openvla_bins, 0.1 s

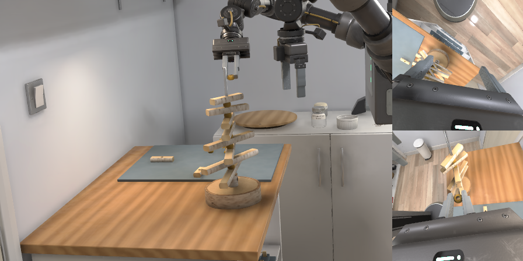R 103 -168 1784, -5 86 -51, -99 4 16, 20. L 252 -109 1550, 8 97 24, 15 23 -96, 110. Base. Camera 611, -8 -97 -24

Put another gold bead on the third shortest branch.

122 120 112 127 123 126 0 128 128 128 128 128 128 255 128 128 128
